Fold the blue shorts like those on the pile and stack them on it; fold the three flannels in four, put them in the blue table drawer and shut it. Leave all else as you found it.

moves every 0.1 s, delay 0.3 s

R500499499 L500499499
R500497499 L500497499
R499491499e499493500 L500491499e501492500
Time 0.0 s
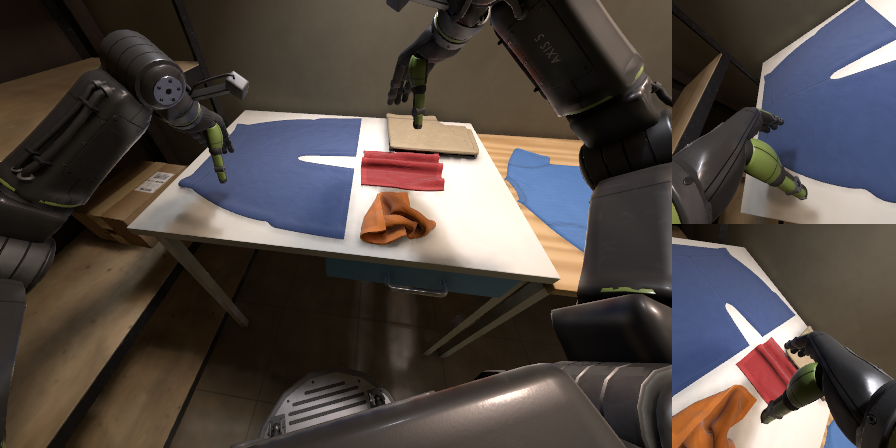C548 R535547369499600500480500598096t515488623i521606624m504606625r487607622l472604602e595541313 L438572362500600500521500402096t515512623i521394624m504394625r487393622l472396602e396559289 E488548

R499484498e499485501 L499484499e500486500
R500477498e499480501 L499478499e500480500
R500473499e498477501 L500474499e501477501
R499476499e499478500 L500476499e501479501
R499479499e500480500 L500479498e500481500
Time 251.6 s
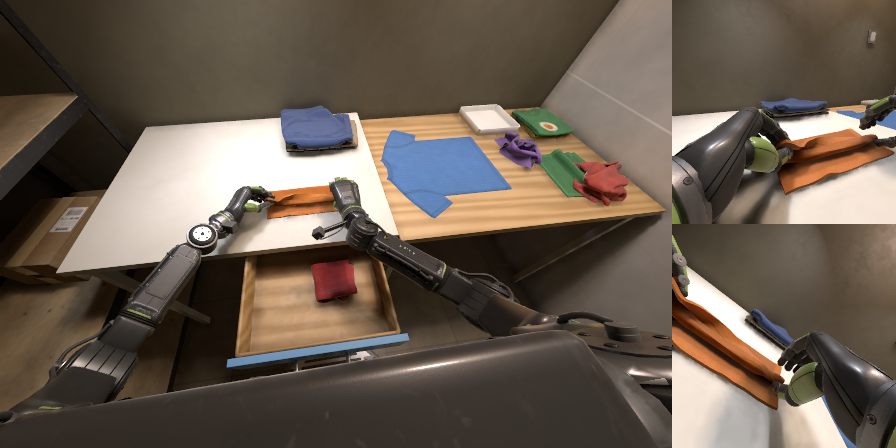C555 R500636374486577563482436575026t515526624i521568625m504567626r488568622l472570609e576619282 L448636368566560546511553416000t516456623i520443625m505446624r488450622l472447610e399614254 E492555

R502498497
R501498497
hold
hold
hold
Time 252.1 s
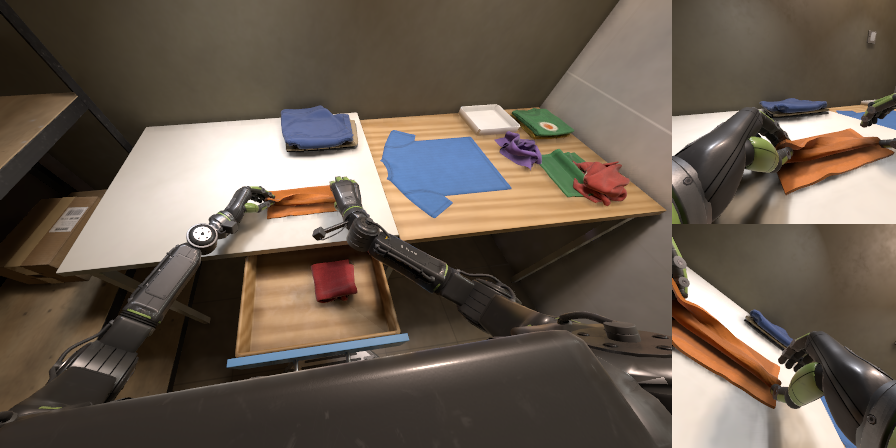C555 R501636373486577563482436575035t515522624i521572625m504572626r488572622l472574609e576619281 L448636368566560546511553416000t516456623i520443625m505446624r488450622l472447610e399614254 E492555

R502497497r500501500l500501500
R504495494t500499500i500501500m500501500r500502500
R506493491l500501500e509497499
R507491490t500498500i500502500m500502500l500502500
R508489491r500501500
R510489491499499500500l500501500
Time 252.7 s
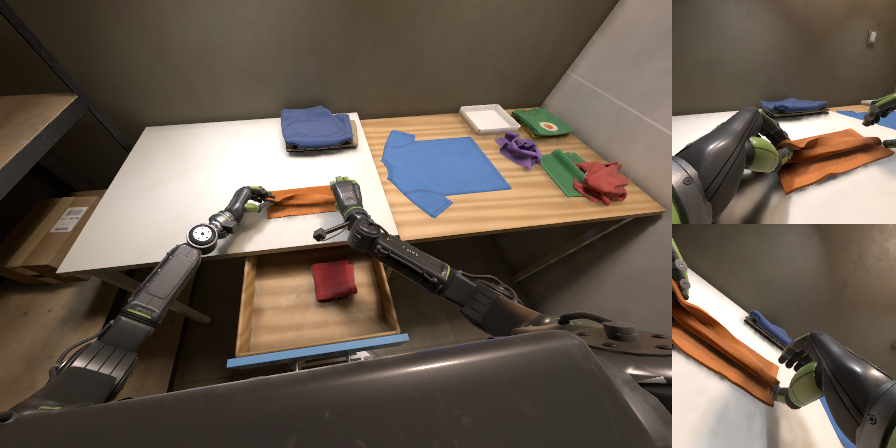C555 R501635371486577563482436575036t515521624i521572625m504573626r488573622l472575609e578619281 L448636368566560546511553416000t516456623i520443625m505446624r488450622l472447610e399614254 E492555

R511488492497498499500
R512487493495498499500
R512486495495498499500
R512487496495497499500
R512488497495498499500
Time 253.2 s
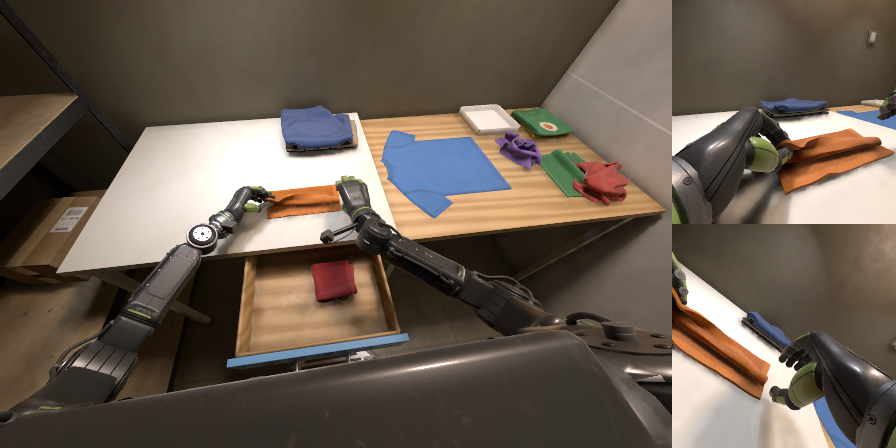C555 R506630366485578561481437576040t514519624i521574625m504574626r488575622l472577609e584617280 L448636368566560546511553416000t516456623i520443625m505446624r488450622l472447610e399614254 E492555

R512489498496498499500
R510491498497498499500
R507492499498499499500
R504495499
hold
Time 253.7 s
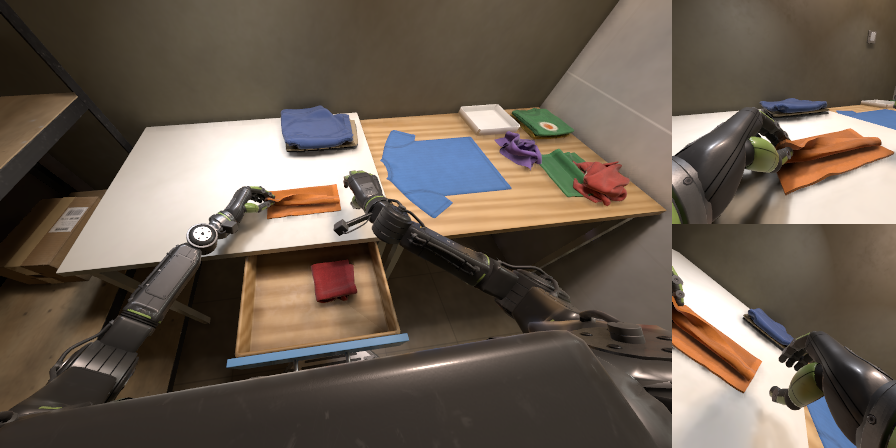C555 R512623364484584553477445580040t514519624i521574625m504574626r488575622l472577609e593610283 L448636368566560546511553416000t516456623i520443625m505446624r488450622l472447610e399614254 E492555

hold
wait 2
L500497499501500500500
L500495498502500500500
L500495498502500500500
L500495497503500501500
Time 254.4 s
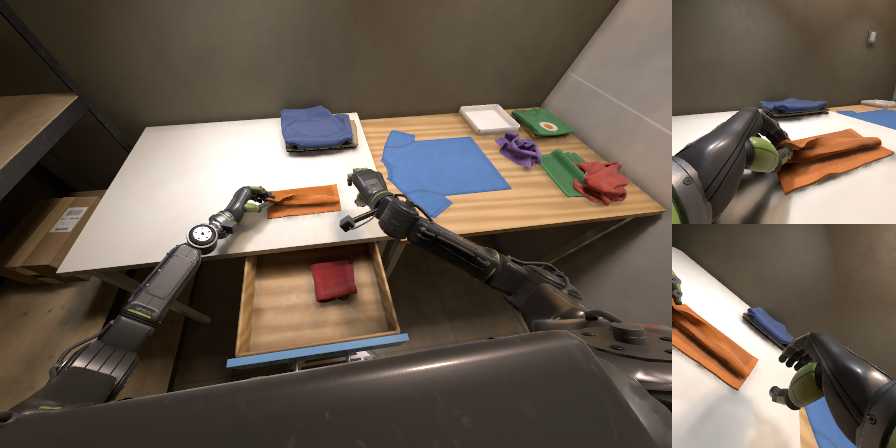C555 R514622364484585551475447581040t514519624i521574625m504574626r488575622l472577609e595608284 L448636368565560546511553416000t516456623i520443625m505446624r488450622l472447610e400614254 E492555

L500495497503500501500
L500495496503500500500
L499496496504500500500
L500498495504500500500
L500498495504500500500
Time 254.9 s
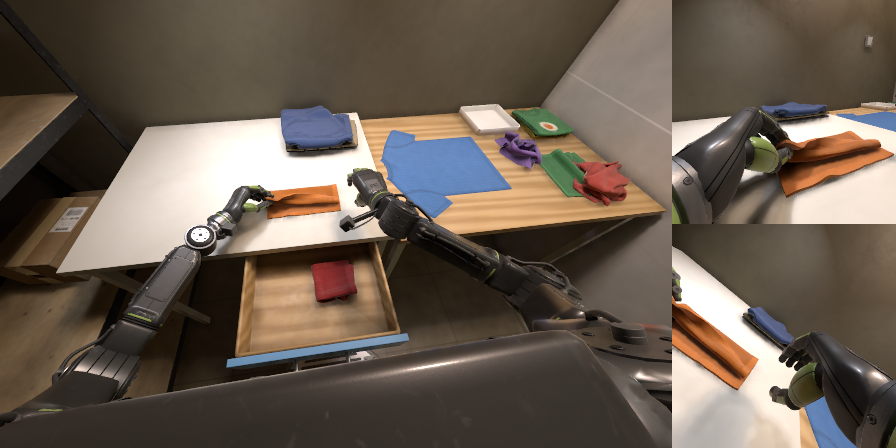C555 R514622364484585551475447581040t514519624i521574625m504574626r488575622l472577609e595608284 L448634368565559548510556418000t516456623i520443625m505446624r488450622l472447610e401616252 E492555

L500500494504500501500
L501502494504500501500
L501504494504500500500
L501505493503500500500
L501505493502500500500
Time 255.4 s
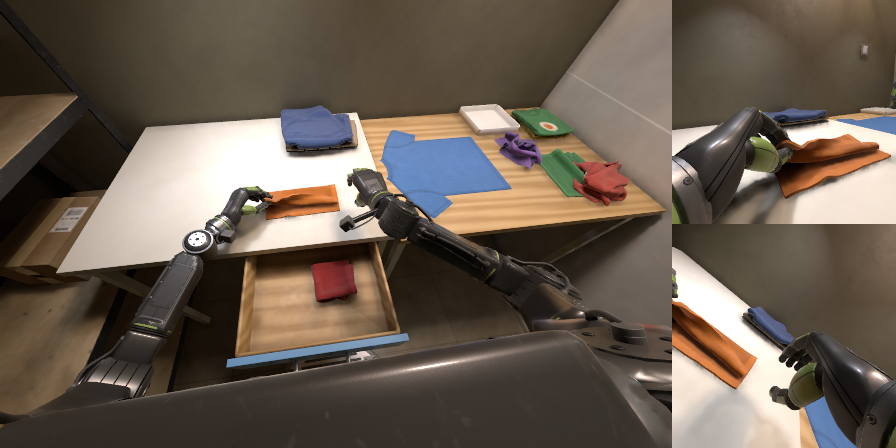C555 R514622364484585551475447581040t514519624i521574625m504574626r488575622l472577609e595608284 L447633366565555552510562422000t516456623i520443625m505446624r488450622l472447610e406620248 E492555

L501505494502500500500
L501504496502500500500
L500502498
hold
L500499499
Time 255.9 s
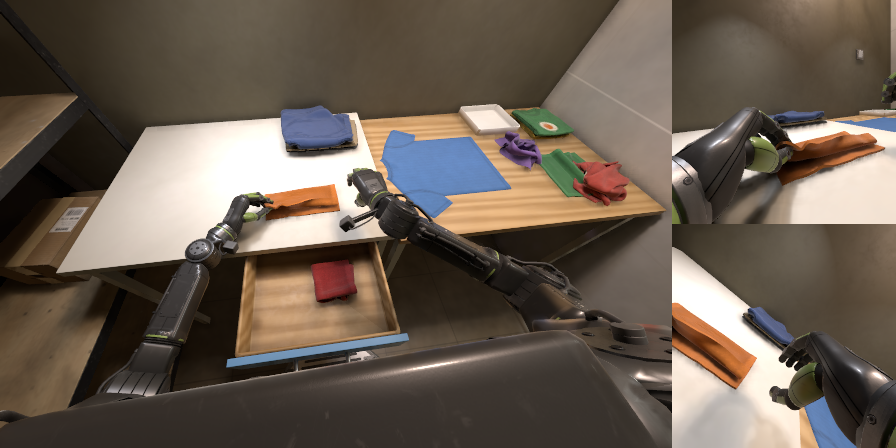C555 R514622364484585551475447581040t514519624i521574625m504574626r488575622l472577609e595608284 L448636363564553555510566426000t516456623i520443625m505446624r488450622l472447610e413625244 E492555

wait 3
L501498502
L501497505
L501497506
L501498505
L501498504
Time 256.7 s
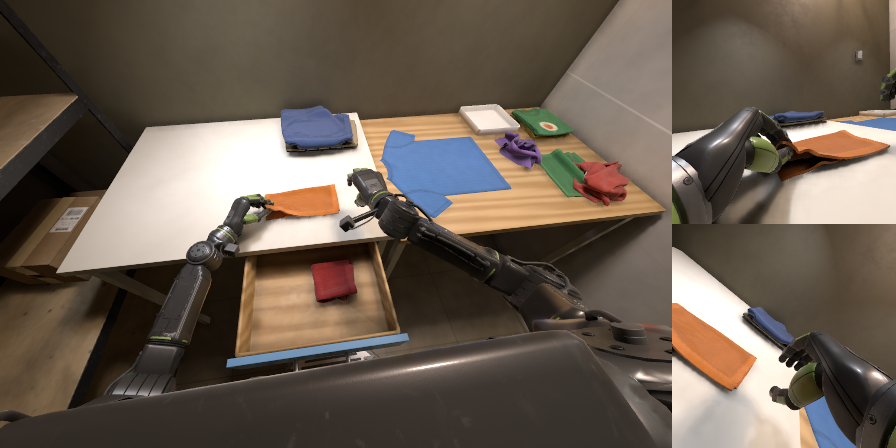C555 R514622364484585551475447581040t514519624i521574625m504574626r488575622l472577609e595608284 L448637363564552556510567426000t516456623i520443625m505446624r488450622l472447610e414625244 E492555

L501498502
Lt501483492i500513495m500504498r500498500l500499500
L500498499t500498499i500505498m500499500r500494500l500495500
Lt499508502i500499500m499495501r500493500l500493500
Lt498509502r500493500
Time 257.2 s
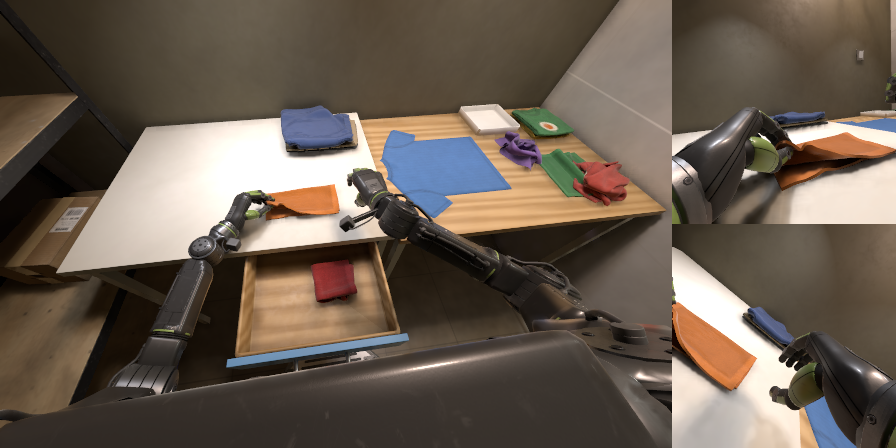C555 R514622364484585551475447581040t514519624i521574625m504574626r488575622l472577609e595608284 L448636366564552556510567426000t516456623i520443625m505446624r488449622l472447610e415625247 E492555

Lt499509501i500498500m500496500r500496500l501496500
Lt499504500i500499500m500499500
Lt500501500
L499499499t500501500i500498500m500498500r500498500l500497500
hold
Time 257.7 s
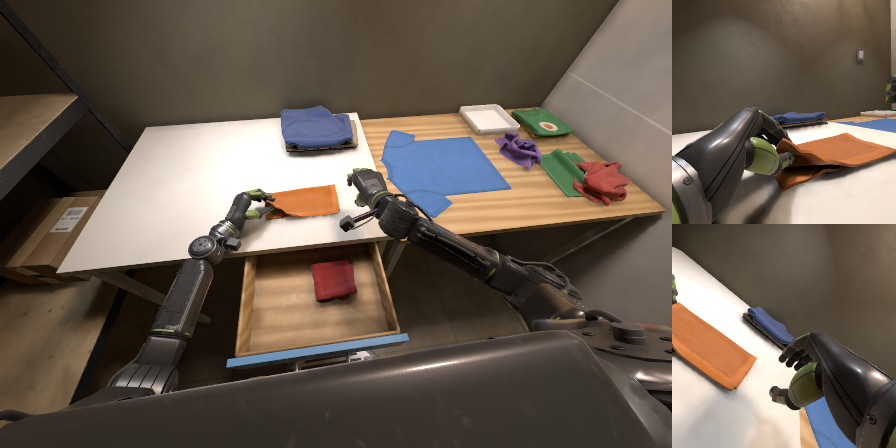C555 R514622364484585551475447581040t514519624i521574625m504574626r488575622l472577609e595608284 L448636366564552556510567426008t515465625i521441625m504441625r488441622l472440610e415625247 E492555

L499498498t500504500i500496500m500496500r500496500l500496500
hold
L499498498t500505500i500495500m500495500r500495500l500495500
L499498498
L499497497t500505500i500495500m500495500r500495500l500495500
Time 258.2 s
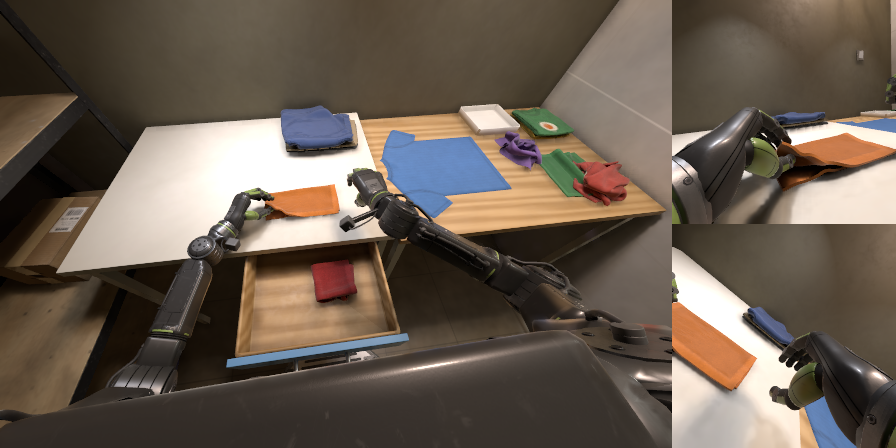C555 R514622364484585551475447581040t514519624i521574625m504574626r488575622l472577609e595608284 L448636365564552556510567426016t515469624i521438625m504438625r488437622l473435610e414625247 E492555

L499497497i500496500r500496500
L498497497t500505500i500495500m500495500r500495500l500495500
L498497496t500504500i500496500r500496500
L498496496
hold
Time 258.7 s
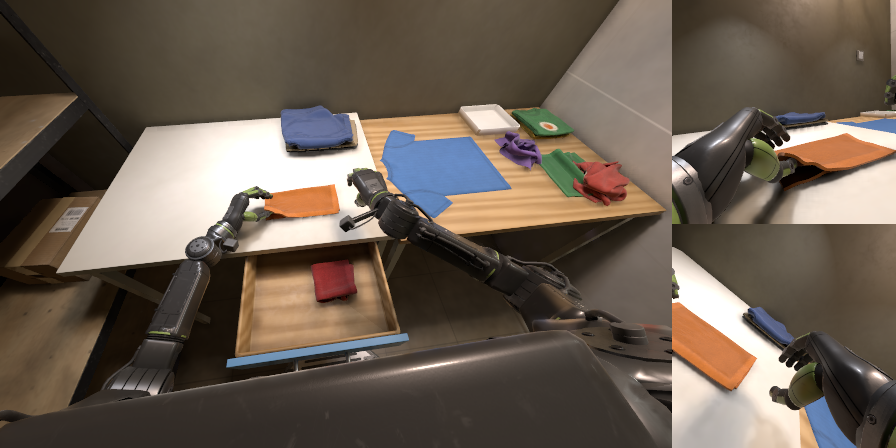C555 R514622364484585551475447581040t514519624i521574625m504574626r488575622l472577609e595608284 L447635364564552556510567426030t515476624i521430625m504430625r488430622l473428610e413624246 E492555

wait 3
L500499499
hold
L499499499
hold
L500499499
hold
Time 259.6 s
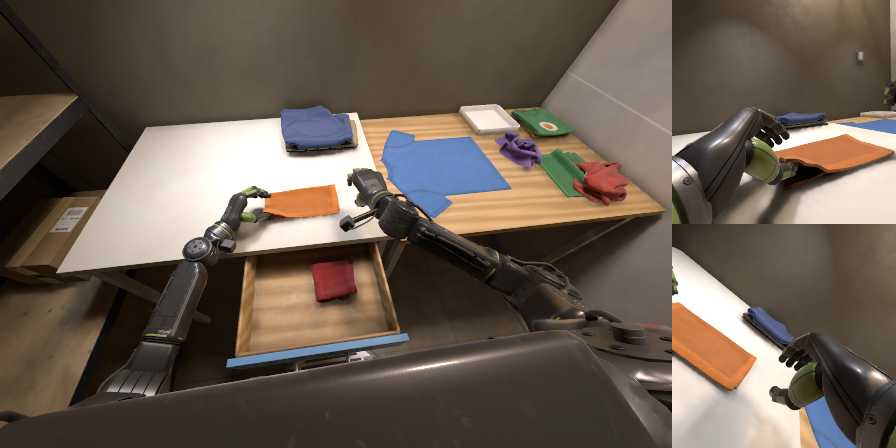C555 R514622364484585551475447581040t514519624i521574625m504574626r488575622l472577609e595608284 L447634363564552556510567426035t514478624i521428625m504428625r488427622l473426610e412624245 E492555

L500499499500500501500t501501500i500499500m500499500r500499500l500499500
L498496497499501502500
L496492494497503502500t500502500i500498500m500498500r500498500l500498500
L495489492496504502500i500499500e468483500
L494488492495504503500t500503500i500498500m500498500r500498500l500498500e466479502
L496489494494505503500t500502500e470478505
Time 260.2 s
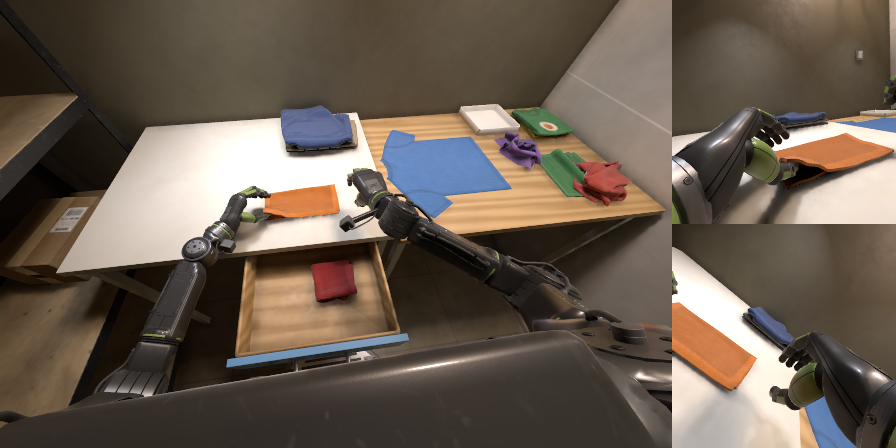C555 R514622364484585551475447581040t514519624i521574625m504574626r488575622l472577609e595608284 L446634363564554555508566426037t515479624i521427625m504427625r488426622l473425610e410623245 E492555

L498490496495505504500
L499492498496506506500
L501493500496507507500m500499500l500499500
L503493501496508508500
L504493502497509509500t500501500i500499500r500499500
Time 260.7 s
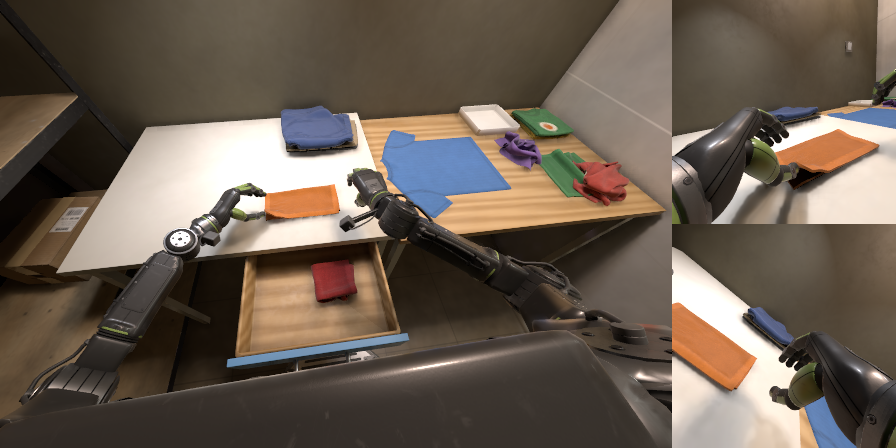C555 R514622364485585551475447581040t514519624i521574625m504574626r488575622l472577609e595608284 L444629359564563543497559419042t515482624i521425625m504425625r487424622l473423610e393611248 E492555

L505492503497509509500
L506493503496509510500l500499500
L507493503496510510500
L508493504496511510500t500501500m500499500
L510494505496511510500
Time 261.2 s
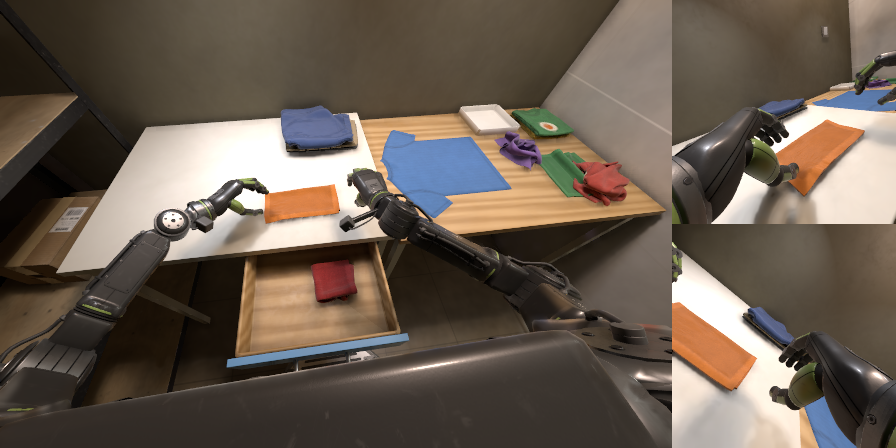C555 R514622364485585551475447581040t514519624i521574625m504574626r488575622l472577609e595608284 L445626360559576528475551418043t515482624i521424625m504424625r487423622l473422610e388603257 E492555

L510495505496510511500i500499500r500499500
L511495505496511511500
L512495506497511511500t500501500l500499500
L512496505497511511500
L511497505497512511500
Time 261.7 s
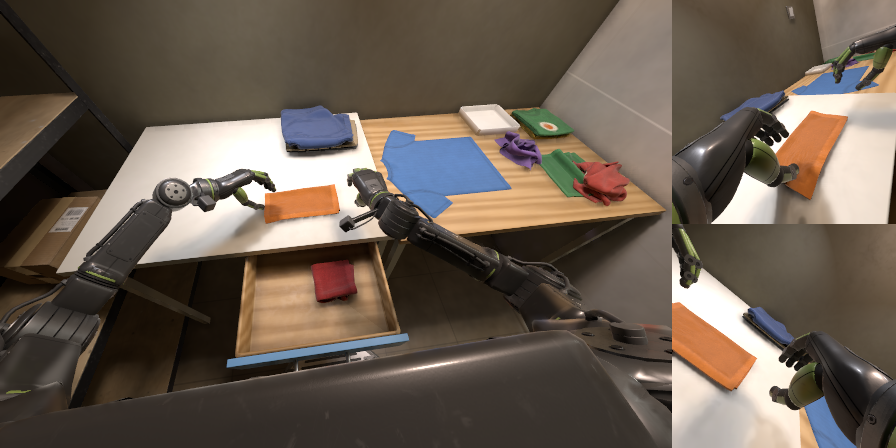C555 R514622364485585551475447581040t514519624i521574625m504574626r488575622l472577609e595608284 L449624362548587513452538421045t515483624i521423625m504423625r487423622l473421610e389597267 E492555

L512498505499512509500
L513499505502513508500m500499500
L513501505503514507500
L513501505502513507500
L514502505502512507500
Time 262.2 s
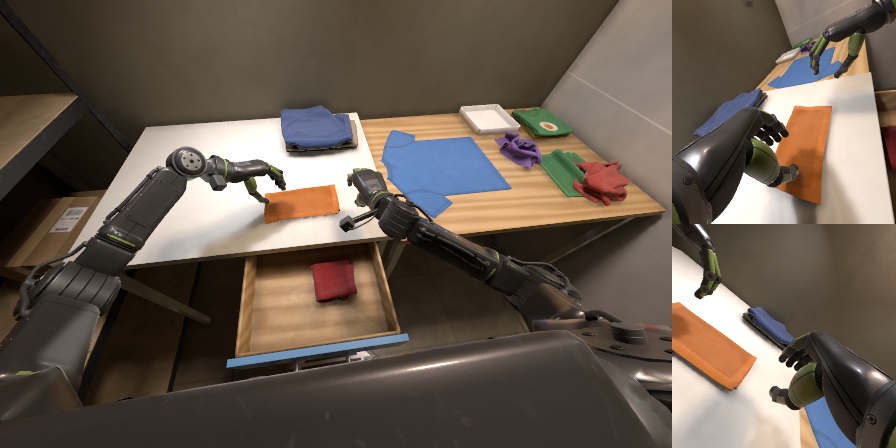C555 R514622364485585551475447581040t514519624i521574625m504574626r488575622l472577609e595608284 L455623365530596499428522435046t515484624i521423625m504423625r487422622l473420610e397591283 E492555

L514502505503512507500i500499500r500499500l500499500
L514503505502512506500
L514504505502511506500
L514504505502510505500
L512504504502510505500
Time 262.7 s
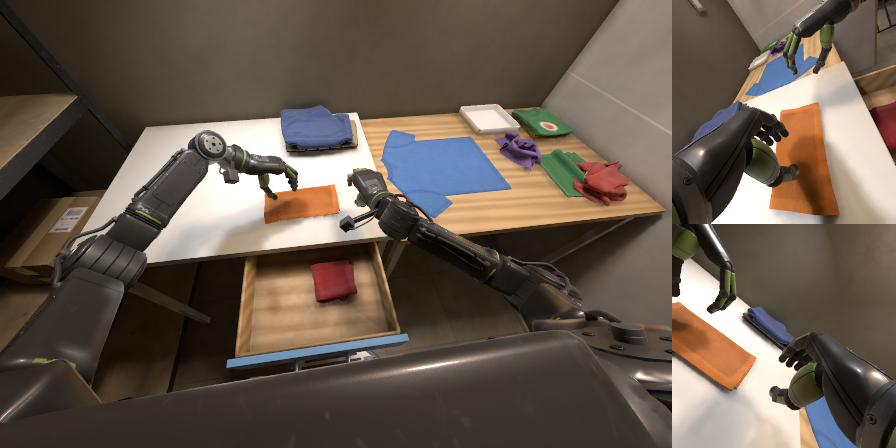C555 R514622364485585551475447581040t514519624i521574625m504574626r488575622l472577609e595608283 L462625368517598498413514453046t515484624i521423625m504422625r487422622l472420610e405588291 E492555

L511504504502509505500
L511503504501508505500t500501500
L510503503501507504500
L509502502501506503500
L508503502501506503500
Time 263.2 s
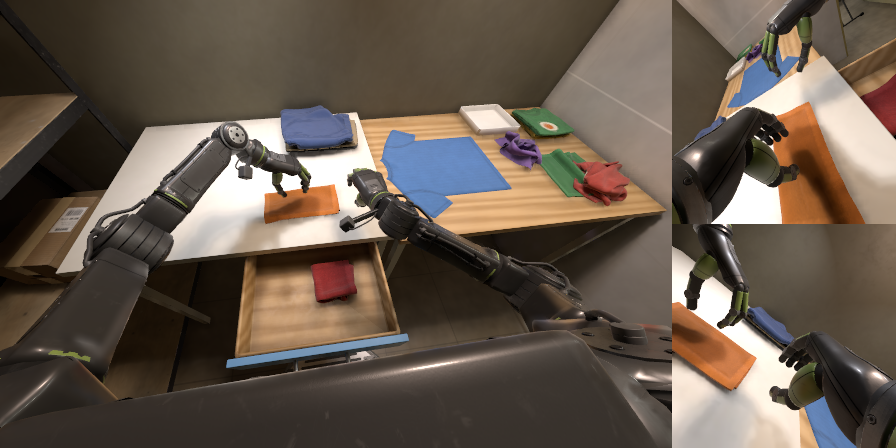C555 R514622364484585551475447581040t514519624i521574625m504574626r488575622l472577609e595608283 L469628372506600499404505473047t515484624i521422625m504422625r487422622l472420610e418583300 E492555

L506502502501505502500
L503500500501502501500
hold
hold
L499499499500500500500
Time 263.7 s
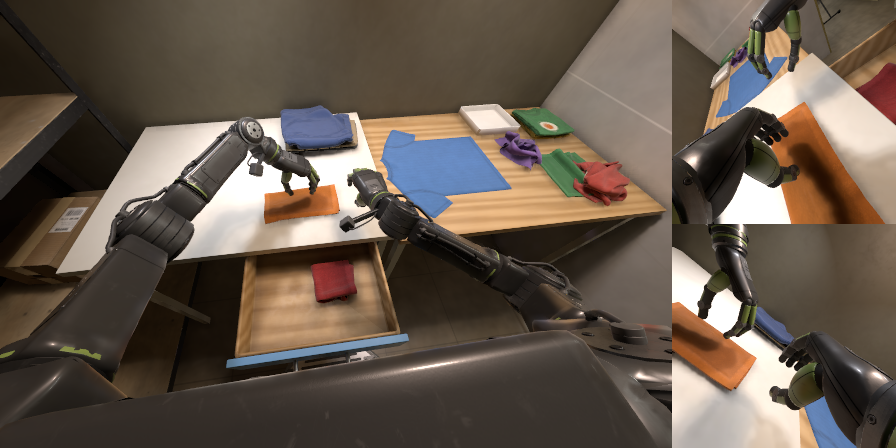C555 R514622364484585551475447581040t514519624i521574625m504574626r488575622l472577609e595608283 L473630374500600500401500484047t515485624i521422625m504422625r487422622l472420610e424581303 E492555

hold
hold
L498500498
L497502498
L496504498
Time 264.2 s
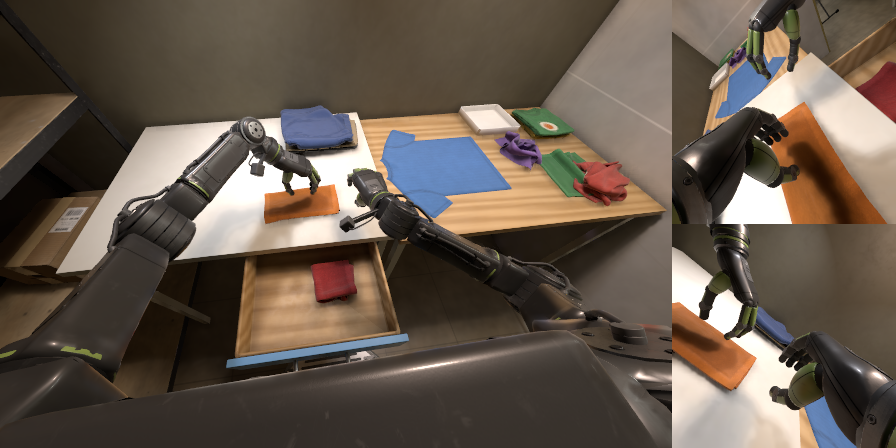C555 R514622364484585551475447581040t514519624i521574625m504574626r488575622l472577609e595608283 L473630374500600500401500484047t515485624i521422625m504422625r487422622l472420610e425581303 E492555

L496506498
L496507498
L496507498
L496508498
L497509498
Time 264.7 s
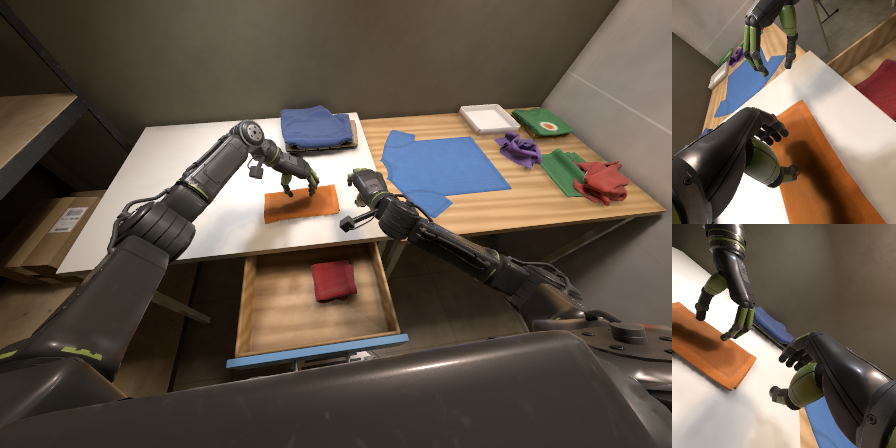C555 R514622364484585551475447581040t514519624i521574625m504574626r488575622l472577609e595608283 L472632373500600500401500484047t515485624i521422625m504422625r487422622l472420610e424582302 E492555

L499508498
L499508499
L499507499
L499506499
L500505499
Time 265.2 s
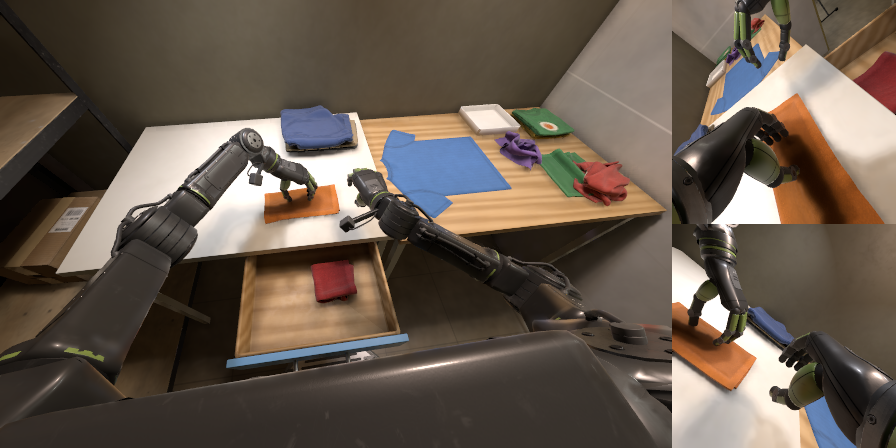C555 R514622364484585551475447581040t514519624i521574625m504574626r488575622l472577609e595608283 L470638373500600500401500484047t515485624i521422625m504422625r487422622l472420610e425584301 E492555

L500504498
hold
hold
Lt501499500r500505500l500504499
Lt501492499i500504500m500502500r500506500l500506499
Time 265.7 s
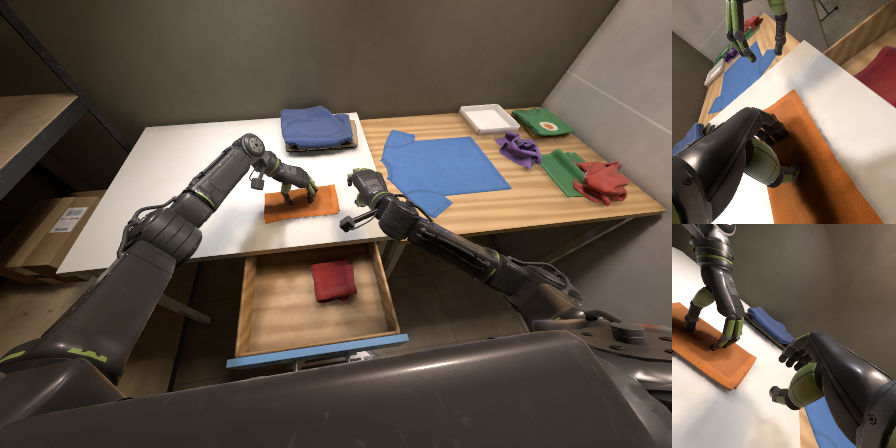C555 R514622364484585551475447581040t514519624i521574625m504574626r488575622l472577609e595608283 L470641373500600500401500484047t515485624i521422625m504422625r487422622l472420610e426585301 E492555

Lt501486498i500507499m500503499
Lt501482497i500510499m500505499
Lt501484496i500510498m500506499r500503500l500503500
Lt501489498i500508499m500506500r500505500l500505500
L499501499t500495499m500505500r500505500l500505500
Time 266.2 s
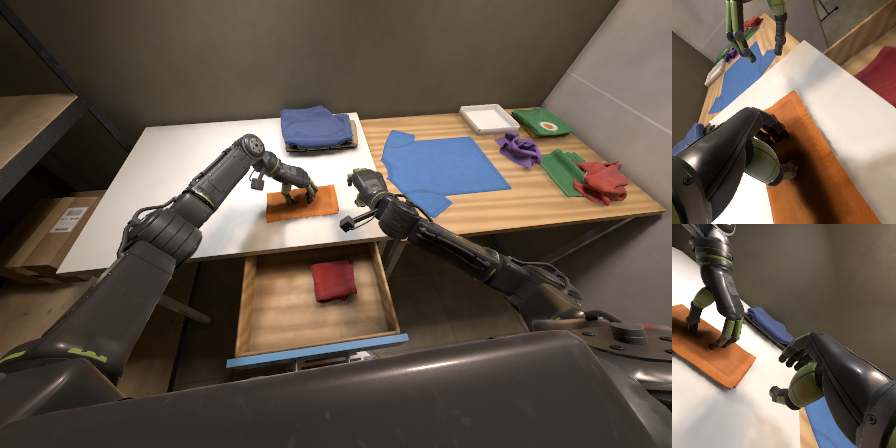C555 R514622364484585551475447581040t514519624i521574625m504574626r488575622l472577609e595608284 L470641373500600500401500484030t516472623i521428625m504425624r487427622l472425609e426585301 E492555

Lt500499501i500503500r500504500l500504500
Lt500502501m500502500r500504500l500504500
Lm500502500r500504500
Li500502500m500502501l500503500
Lt500499500i500503500m500502500
